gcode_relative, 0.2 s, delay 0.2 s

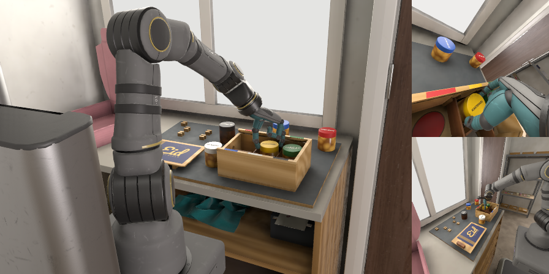R 482 -91 73, -1 0 -100, 51 -86 -1, 31, tips 13 10 104, 13 69 105, 5 38 53. Base. Camera -398 -376 500, 81 43 -40, 45 -89 -6

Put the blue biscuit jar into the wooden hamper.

G91 G1 X0.6 Y-0.2 Z12.6 A0.0 B0.0 C0.0 S34.1
M100 (middle) 0.0 0.0 2.0
